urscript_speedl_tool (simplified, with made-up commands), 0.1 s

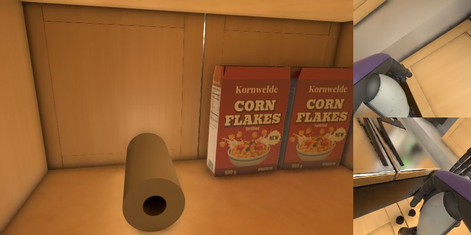R 22 252 718, 18 1 -98, 80 58 16, 44, tips 27 33 217, 27 131 219, 11 76 130, -17 70 116, -37 69 104. L 264 266 850, -27 -6 -96, -96 -5 27, 168, tips 26 18 216, 37 -182 218, 7 -183 219, -22 -184 213, -49 -181 180. Camera 310, 1 27 96, 100 -2 0

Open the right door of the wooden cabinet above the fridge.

right: speedl(in_tool([-0.008, 0.002, -0.001, 0.00, 0.04, 0.04]), a=5)
right: rq_move(188)
right: set_thumb([0.000, 0.000, 0.000])
right: set_index([0.000, 0.000, 0.000])
right: set_middle([0.000, 0.000, 0.000])
right: set_ring([0.000, 0.000, 0.000])
right: set_little([0.000, 0.000, 0.000])
left: speedl(in_tool([0.000, 0.000, 0.000, 0.00, 0.00, 0.00]), a=5)
left: rq_move(0)
left: set_thumb([0.000, 0.000, 0.000])
left: set_index([0.000, 0.000, 0.000])
left: set_middle([0.000, 0.000, 0.000])
left: set_ring([0.000, 0.000, 0.000])
left: set_little([0.000, 0.000, 0.000])
